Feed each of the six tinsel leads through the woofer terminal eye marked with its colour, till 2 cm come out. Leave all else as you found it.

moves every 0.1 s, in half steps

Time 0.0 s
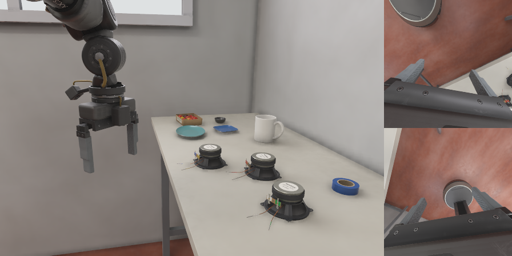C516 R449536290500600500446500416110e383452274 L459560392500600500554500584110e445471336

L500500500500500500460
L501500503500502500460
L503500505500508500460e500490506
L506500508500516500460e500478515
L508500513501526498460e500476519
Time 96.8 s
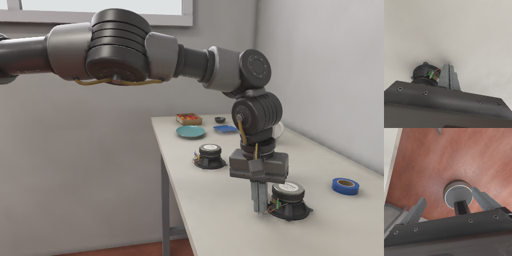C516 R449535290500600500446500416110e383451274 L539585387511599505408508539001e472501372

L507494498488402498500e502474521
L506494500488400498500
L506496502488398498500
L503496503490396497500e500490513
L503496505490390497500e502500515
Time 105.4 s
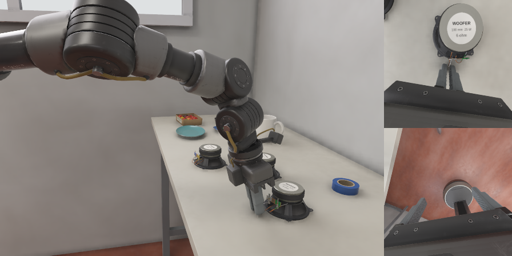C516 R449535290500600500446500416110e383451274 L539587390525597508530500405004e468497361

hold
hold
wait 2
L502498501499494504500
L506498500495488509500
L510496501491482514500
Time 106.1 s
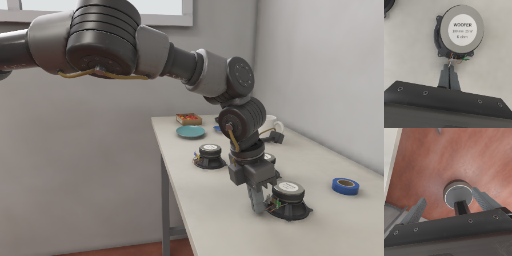C516 R449535290500600500446500416110e383451274 L539587390522597508534500406001e469497364

L513494500491478516500
L512494502493476517500
L513494500493476515500
L508496500496480513500
L508496500497486510500
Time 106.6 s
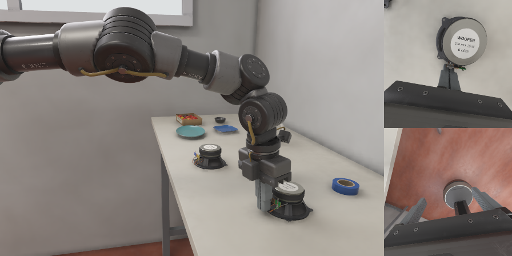C516 R449535290500600500446500416110e383451274 L542586391510599505550499413001e473500382

L504498501498492506500
L502498501497496501508
hold
hold
hold
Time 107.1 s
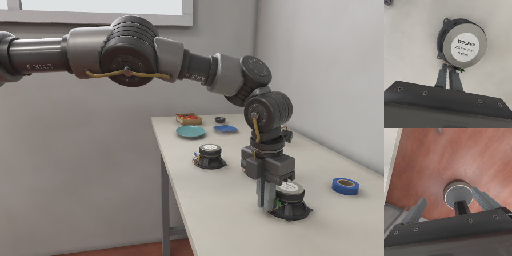C516 R449535290500600500446500416110e383451274 L543585391506600504554500416008e474502387

hold
L498496499503500499500
L498490499503500497500
L495486496504500495500
L494484494505500491500
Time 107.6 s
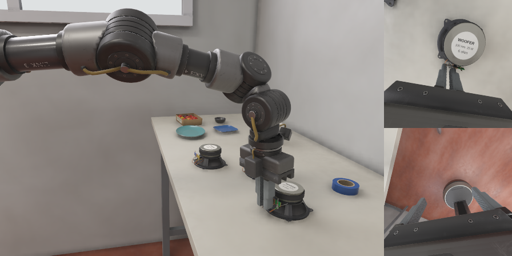C516 R449535290500600500446500416110e383451274 L542584390508600505554500416008e473500383

L488492490509500484500
L485498489515500478500
L483502488516500476500
L484500491515500478500
L489500496511500485500
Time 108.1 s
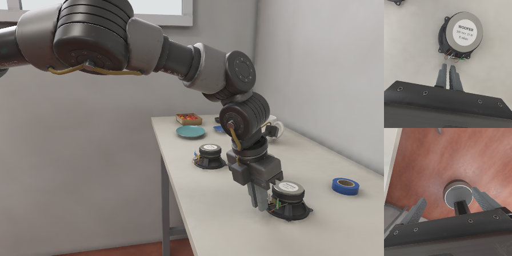C516 R449535289500600500446500416110e383451274 L539583388525596516554500416008e467495358

L494502498507500492500
L498502499
L498502499
hold
hold
hold
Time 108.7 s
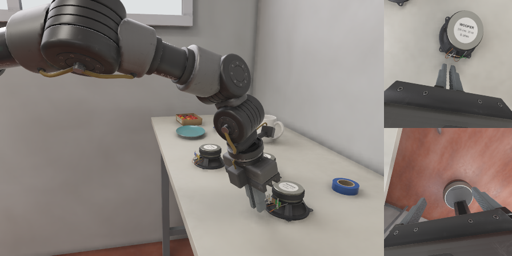C516 R449535290500600500446500416110e383451274 L538583388527595517554500416008e465496353

L496484499
L493466496
L490444493
L488430492500500500540
L490420493500500500540
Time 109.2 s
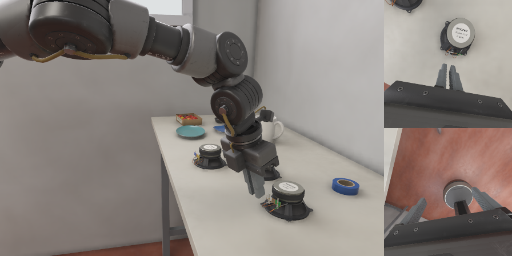C516 R449535290500600500446500416110e383451274 L536573387527595517554500416008e463489351

L495414496500500500540
L496412499500500500540
L498412499500500500540
L498424499500500500540
L498444499
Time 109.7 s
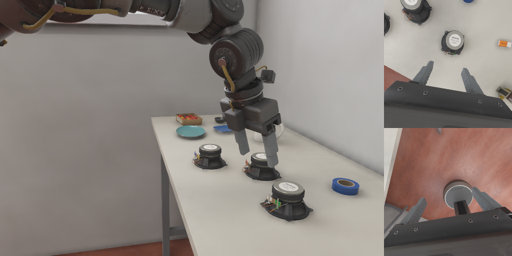C516 R449535290500600500446500416110e383451274 L536554386528594517554500416069e459477352

L500470500
hold
hold
hold
hold
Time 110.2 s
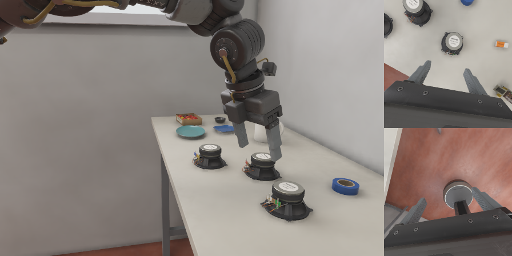C516 R449535290500600500446500416110e383451274 L536551386527595517554500416080e458474353

hold
hold
hold
hold
hold
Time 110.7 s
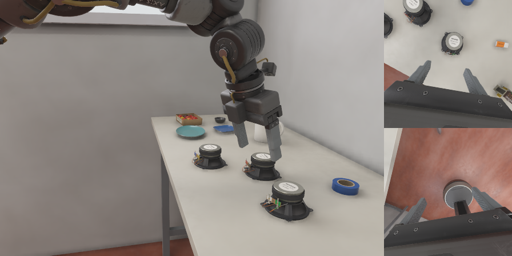C516 R449535290500600500446500416110e383451274 L536551386527595517554500416080e458474353

done
